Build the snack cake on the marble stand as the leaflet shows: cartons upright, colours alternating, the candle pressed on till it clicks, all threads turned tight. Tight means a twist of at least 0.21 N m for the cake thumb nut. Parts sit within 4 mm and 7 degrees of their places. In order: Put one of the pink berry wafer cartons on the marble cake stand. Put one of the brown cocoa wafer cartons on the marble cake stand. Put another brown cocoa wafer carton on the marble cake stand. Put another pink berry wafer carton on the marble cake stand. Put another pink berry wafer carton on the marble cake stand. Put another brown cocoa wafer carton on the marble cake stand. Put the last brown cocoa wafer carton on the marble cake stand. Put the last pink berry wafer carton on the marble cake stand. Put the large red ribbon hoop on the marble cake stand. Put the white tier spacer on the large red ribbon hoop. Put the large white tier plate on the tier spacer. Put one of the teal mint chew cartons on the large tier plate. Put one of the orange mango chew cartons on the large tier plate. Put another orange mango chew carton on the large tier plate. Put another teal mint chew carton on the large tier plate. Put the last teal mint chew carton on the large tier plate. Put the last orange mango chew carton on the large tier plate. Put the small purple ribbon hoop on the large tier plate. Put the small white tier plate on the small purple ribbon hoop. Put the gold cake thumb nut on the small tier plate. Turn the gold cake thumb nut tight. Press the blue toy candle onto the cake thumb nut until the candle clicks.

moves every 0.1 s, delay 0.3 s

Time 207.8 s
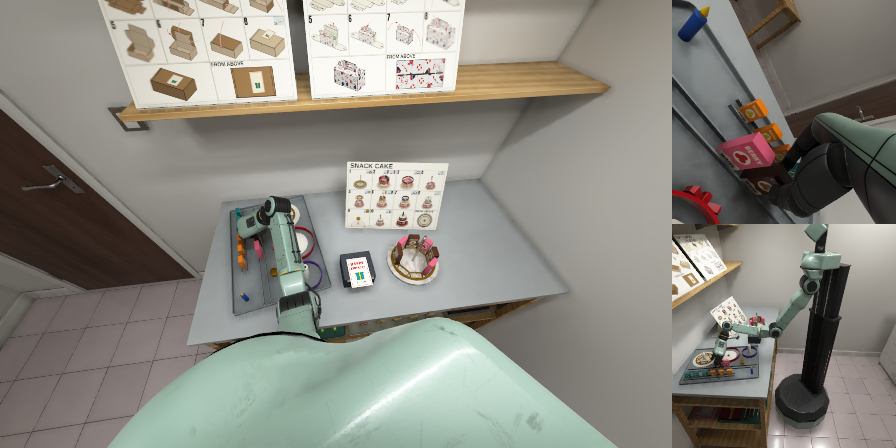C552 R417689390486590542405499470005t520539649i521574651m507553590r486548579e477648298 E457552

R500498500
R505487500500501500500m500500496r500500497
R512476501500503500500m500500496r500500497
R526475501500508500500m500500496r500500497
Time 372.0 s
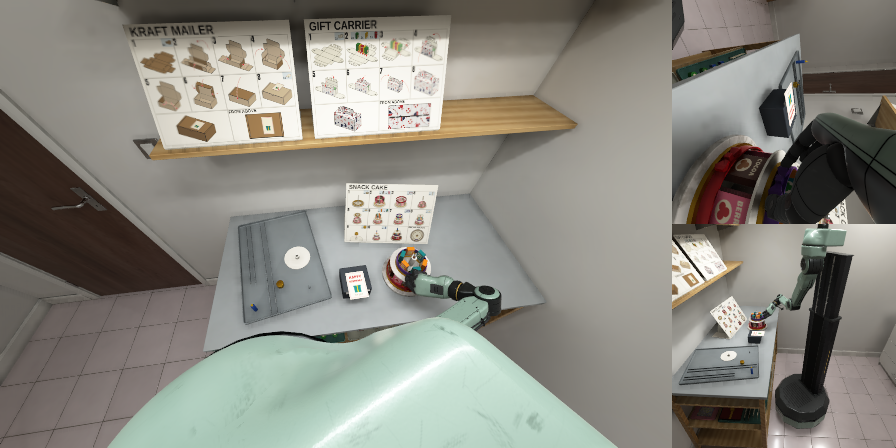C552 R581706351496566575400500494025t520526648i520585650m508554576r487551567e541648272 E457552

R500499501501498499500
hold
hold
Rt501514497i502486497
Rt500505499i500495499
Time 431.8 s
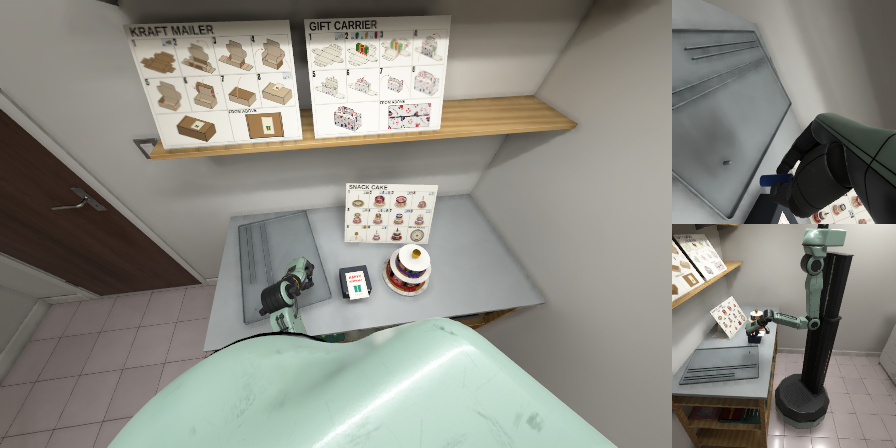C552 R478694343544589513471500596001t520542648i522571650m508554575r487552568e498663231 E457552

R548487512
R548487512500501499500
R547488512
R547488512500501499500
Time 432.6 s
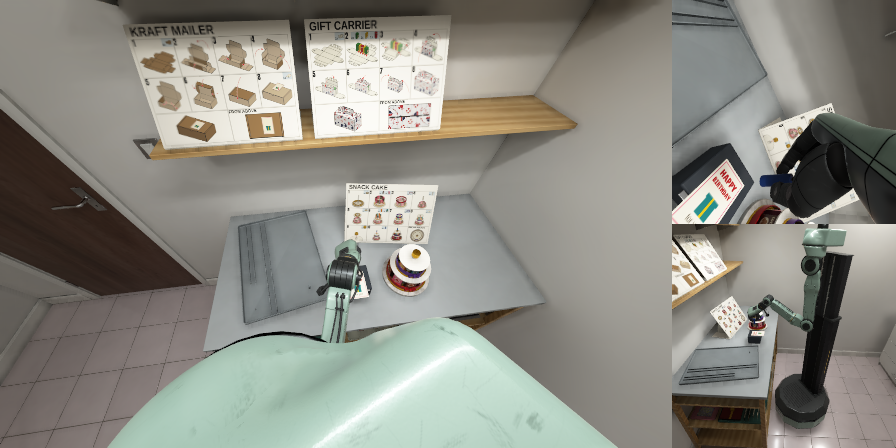C552 R521682354545588513473499596001t520542648i522571650m508554575r487552568e492664241 E457552

R548489512
R547489512
R547490512
R547491511500501499500
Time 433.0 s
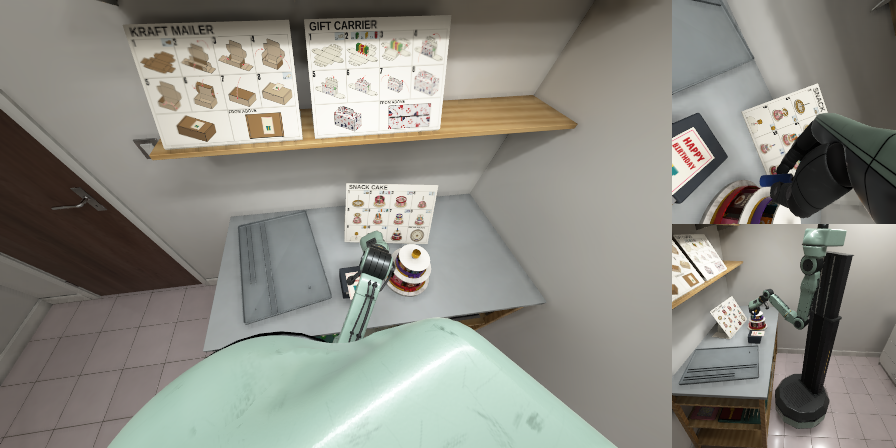C552 R542678359544589513474499597001t519542648i522571650m508554575r487552568e497664254 E457552

R546493511
R542495510
R536499508t503517494
R524501506
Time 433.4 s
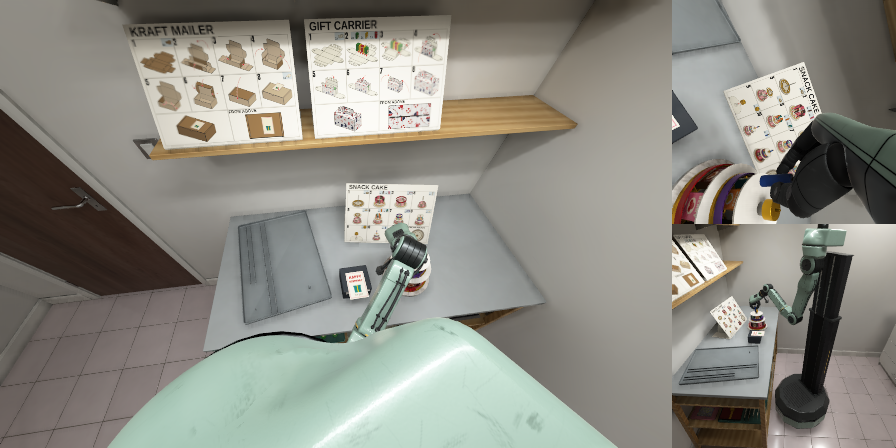C552 R564673365545589512475500597001t519542648i522571650m508554575r487552568e507661266 E457552

R509501502
R501500500
hold
hold
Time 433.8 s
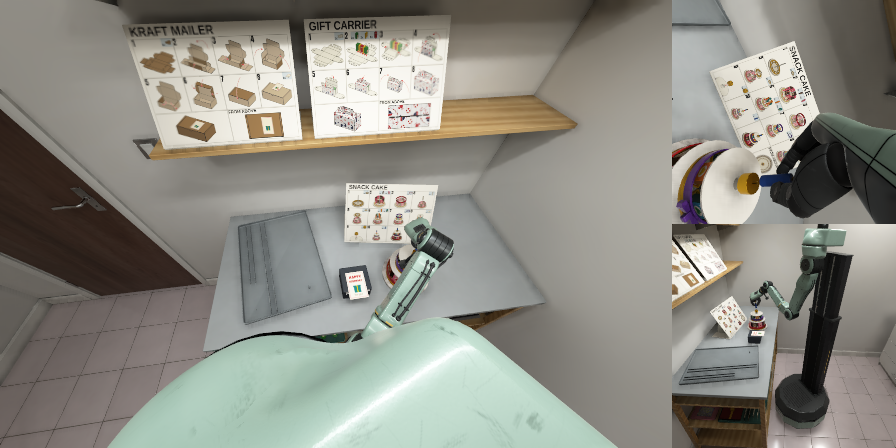C552 R579673368545589512475500597001t520542648i522571650m508554575r487552568e516657273 E457552

hold
R500503499501501500500
R499506499502502500500
R499507499
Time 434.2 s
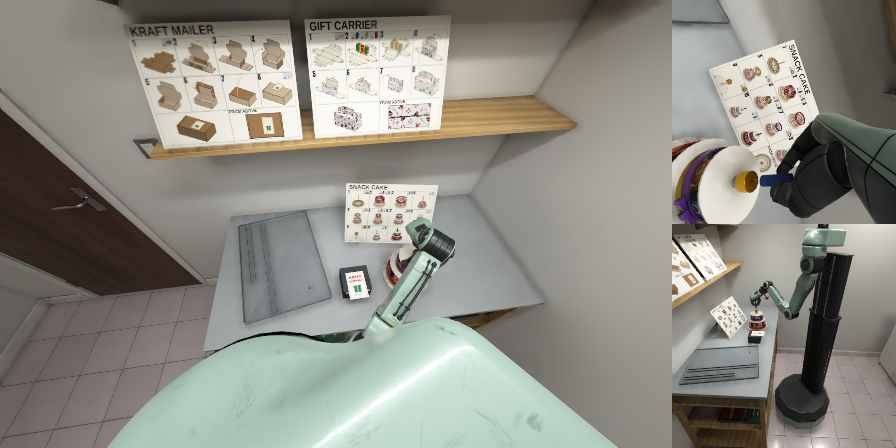C552 R580673369545588512475500597001t520542648i522571650m508554575r487552568e517657274 E457552

R499507500
R500506500
R500505500
hold
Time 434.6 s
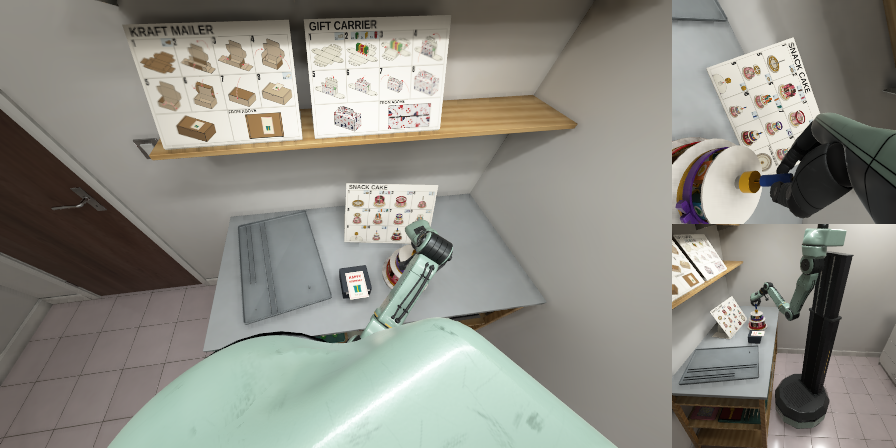C552 R580675368546588513477498597001t520542648i522571650m508554575r487552568e515658272 E457552

hold
hold
R500500500
hold
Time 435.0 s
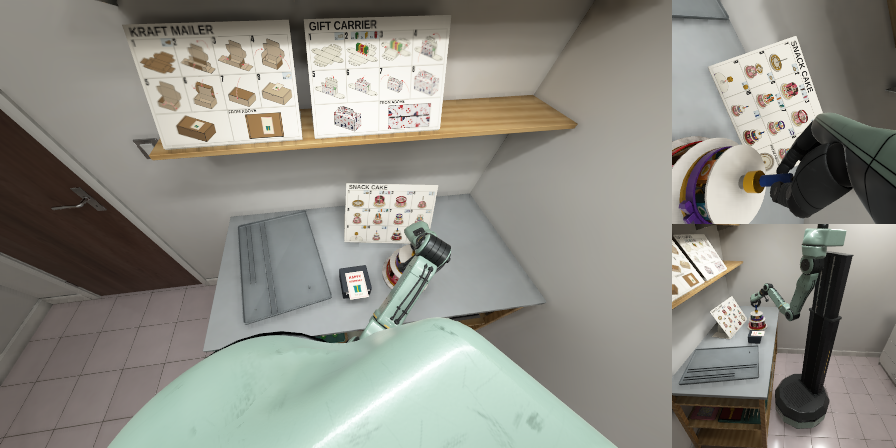C552 R580677368546588513477498597001t520542648i522571650m508554575r487552568e514658271 E457552

R500500499
hold
R500500499
hold
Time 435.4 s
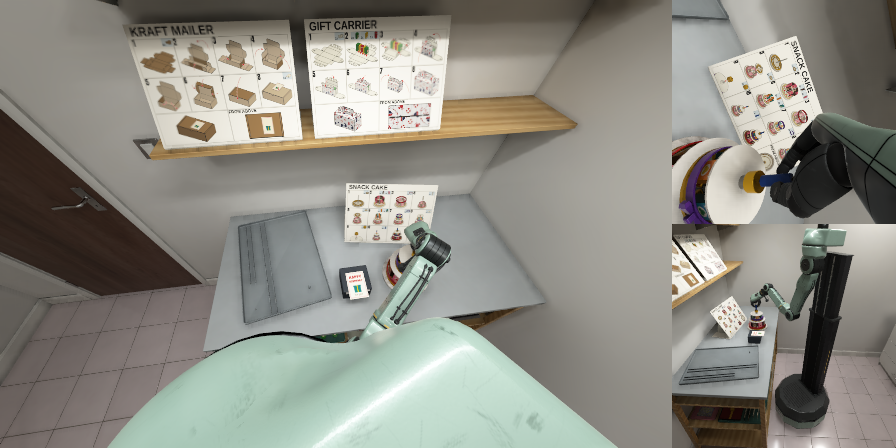C552 R580677368546588513477498597001t520542648i522571650m508554575r487552568e515658271 E457552

hold
R500502500499500500500
R500504500498500501500
R500505500
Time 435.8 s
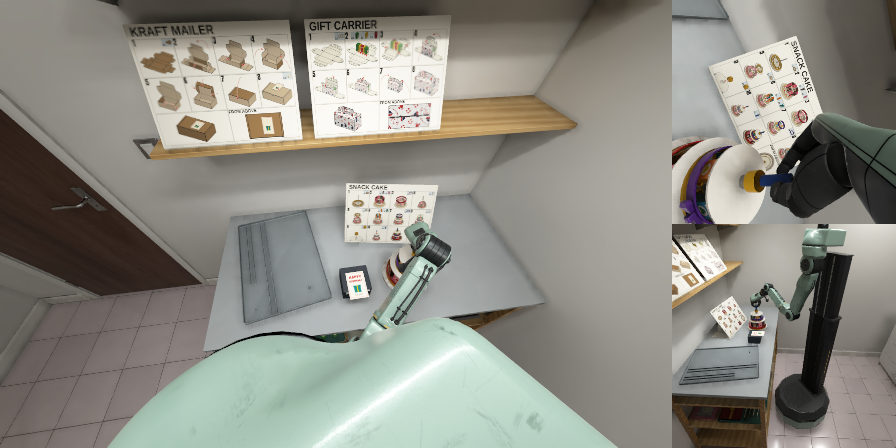C552 R580677368546588513477498597001t520542648i522571650m508554575r487552568e515658271 E457552

R500504500
R500505499t504516495
R500507500
R500507500
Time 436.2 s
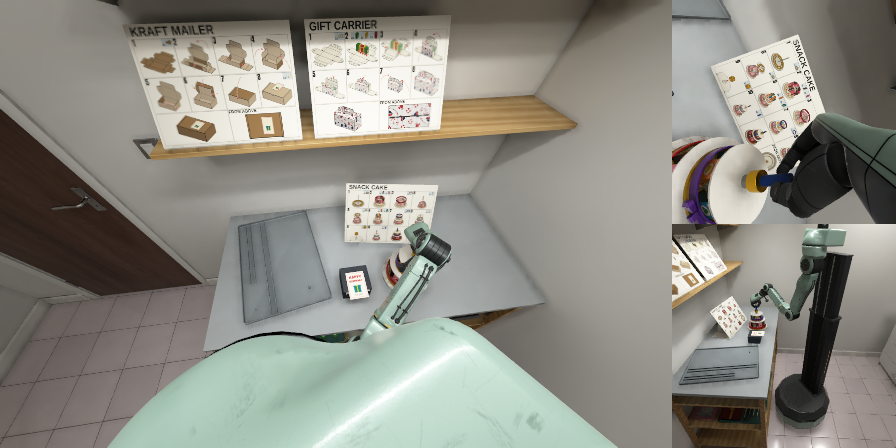C552 R580678368545589512477499597001t520542648i522571650m508554575r487552568e515658272 E457552

R500508499
hold
R500507500
R500505500
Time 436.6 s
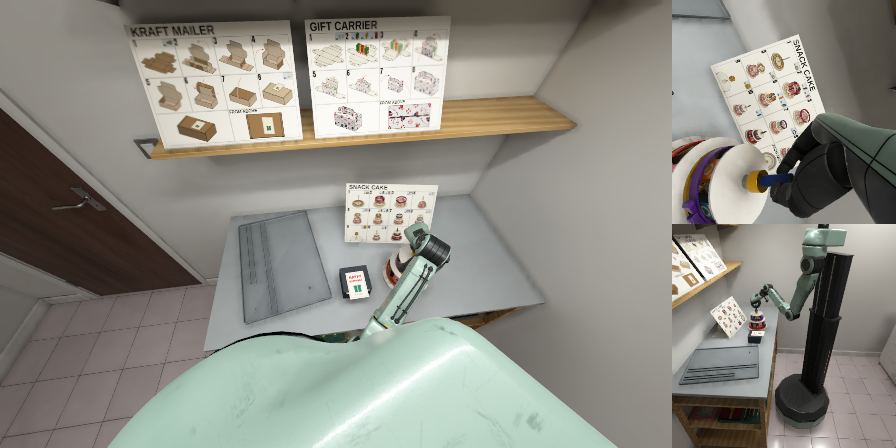C552 R580679369545588512477499597001t520542648i522571650m508554575r487552568e515658272 E457552

R500502500
R501499500
R501498500
R500498500
hold
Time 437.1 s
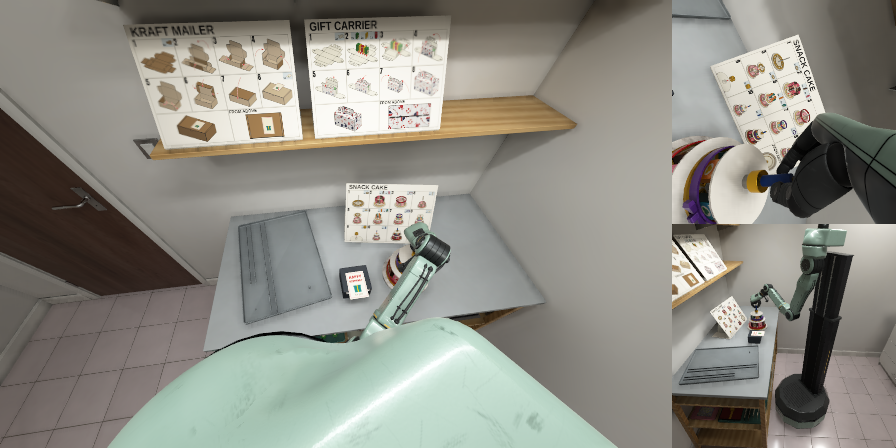C552 R580678368545588512477499597001t520542648i522571650m508554575r487552568e515658272 E457552

hold
R500498500t501509497i501492497
Rt499500500i500499500
Rt500499500i500501500
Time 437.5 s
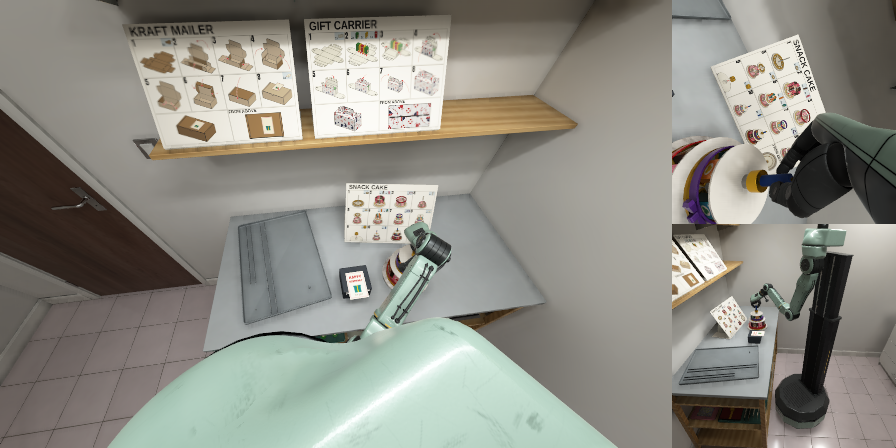C552 R580678368545589511477499597002t521541648i522571650m508554575r487552568e515658272 E457552

hold
Rt500500499i500501500
Rt500499500
Rt500497500i500503500
hold
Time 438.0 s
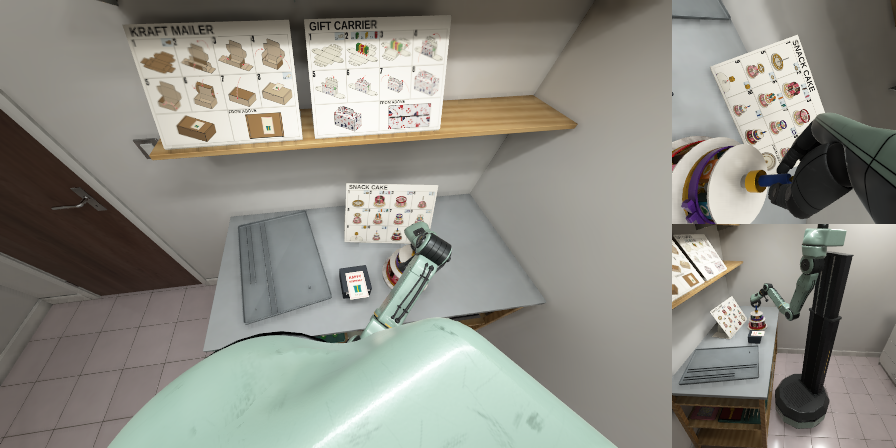C552 R580678368545589511477499597005t521539648i522573650m508554575r487552568e515658272 E457552

Rm500500502r500499502
Rt499498500i499502500m500499507r500498506
Rr500497508
Rm500500505r500498508
Ri499501500r500499505
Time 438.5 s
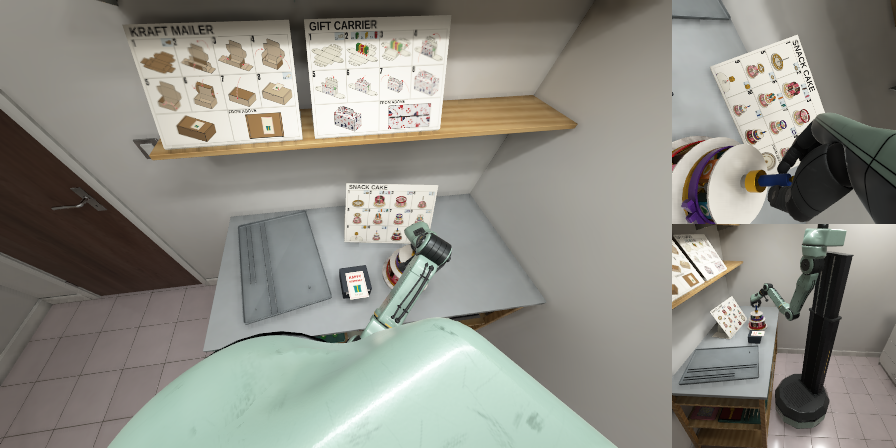C552 R580678368545589511477499597009t521537648i522576650m508554576r487551568e515658272 E457552

Rm500500503r500500503
Rr500500502
R500493499t499495500i499504500m500500503
R500481500t499492500i499507500m500500503
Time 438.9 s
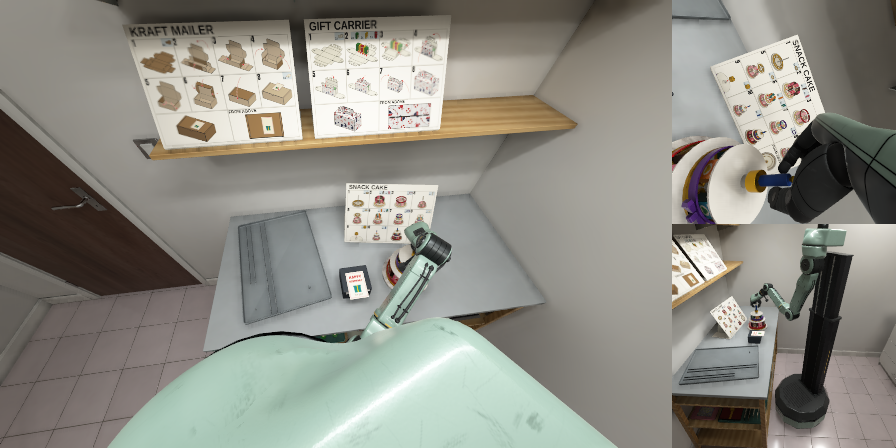C552 R580678368545589511477499597011t520535648i521577650m508553583r487548578e515658272 E457552

R499471498t500490500i499510500
R497466494t500491500i499509500m500500503
R492472484
R485485472
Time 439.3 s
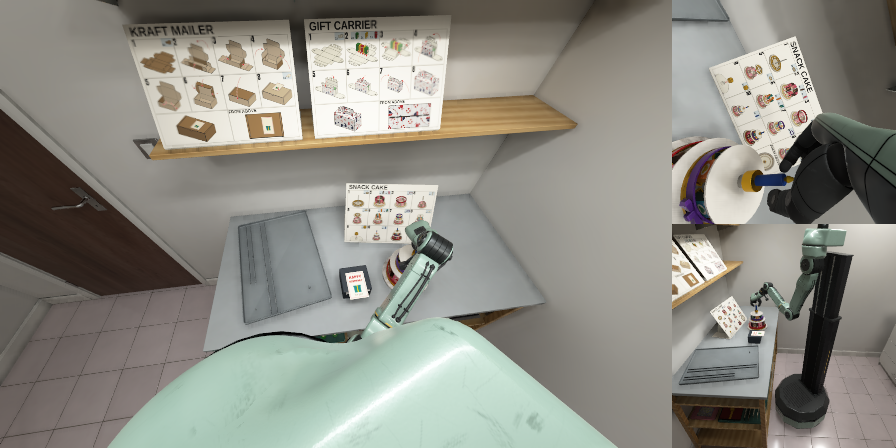C552 R580674368545589511477499597017t519531648i520582650m508553586r487548580e516657273 E457552

R480496464
R479500462
R482502466
R485502471
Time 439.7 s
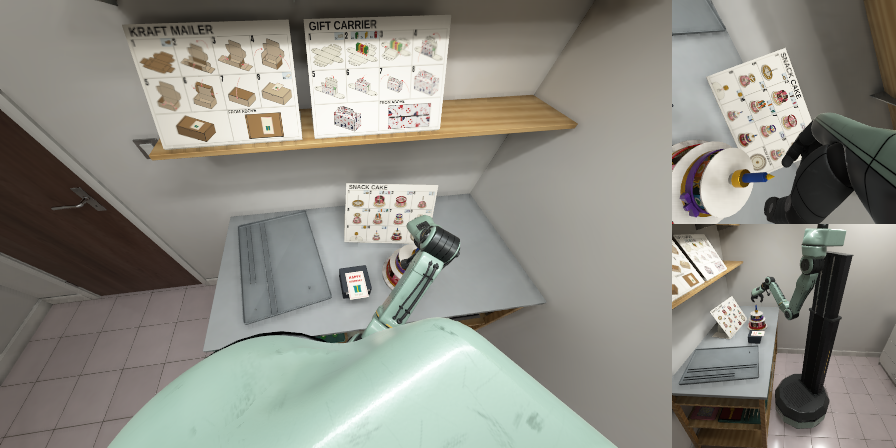C552 R576662361545589512477499597030t519522648i519590650m508553589r487548580e515658271 E457552

R490501480
R495501491
hold
hold
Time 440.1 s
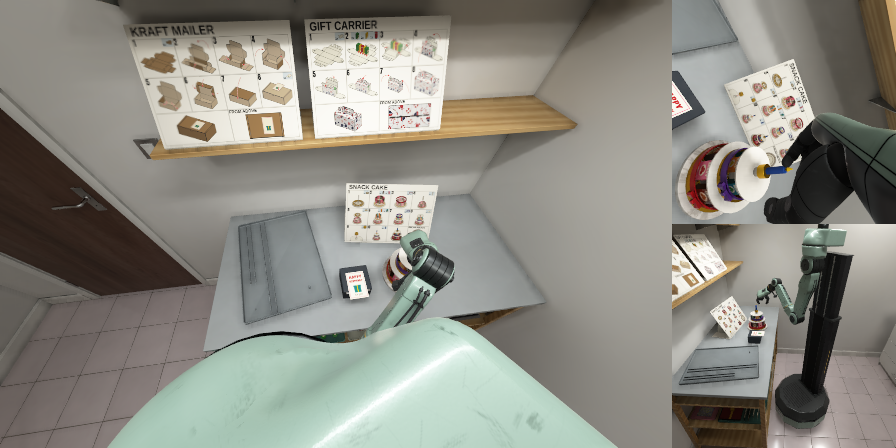C552 R568662346545588512477499597031t519522648i519590650m508553589r487548580e507662261 E457552

hold
hold
hold
hold
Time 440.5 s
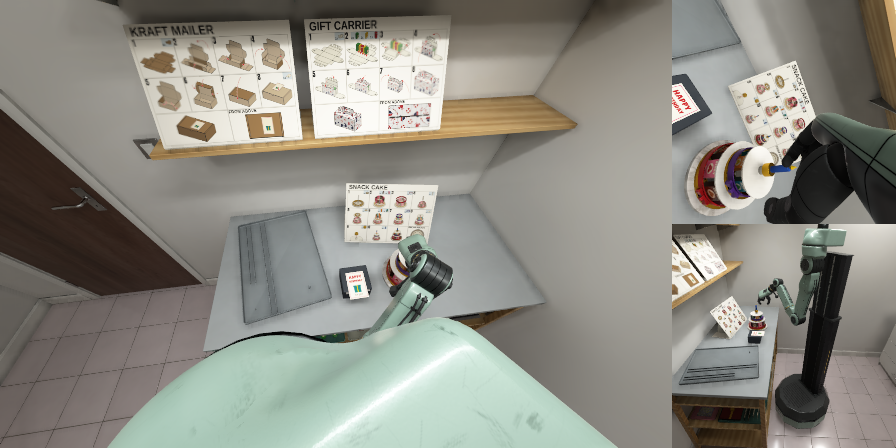C552 R567663344545589511477499597031t519522648i519590650m508553589r487548580e506662259 E457552

hold
hold
hold
hold
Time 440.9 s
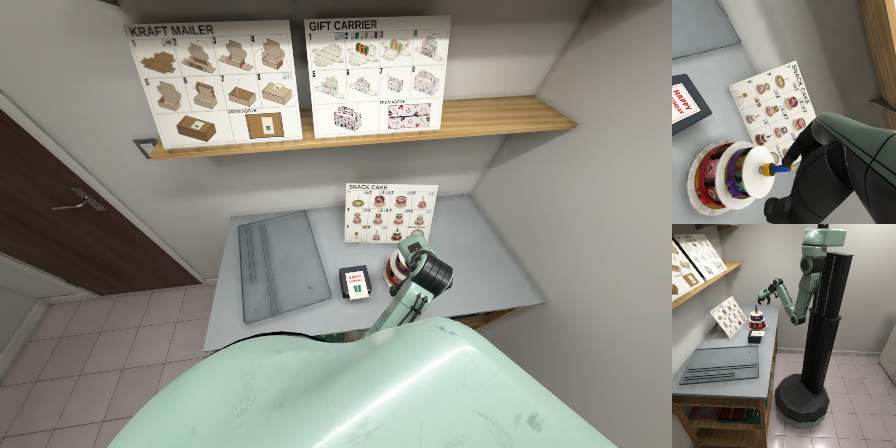C552 R567663344545589511477499597031t519522648i519590650m508553589r487548580e506662259 E457552

hold
hold
hold
hold
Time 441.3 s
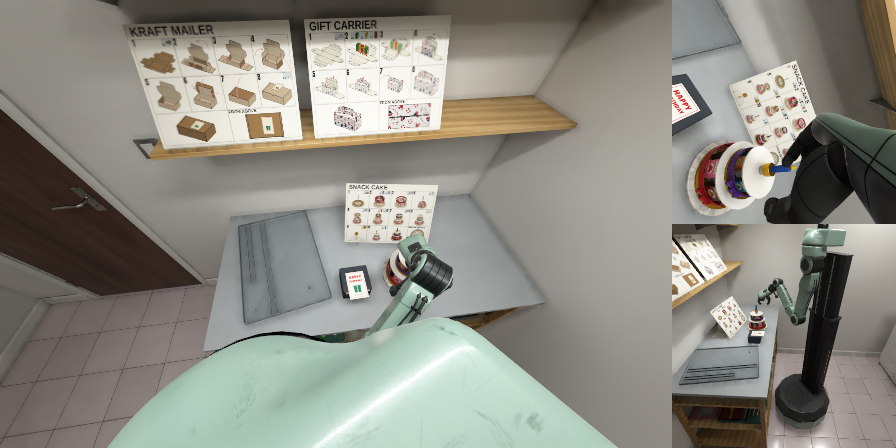C552 R567663344545589511477499597031t519522648i519590650m508553589r487548580e506662259 E457552

done
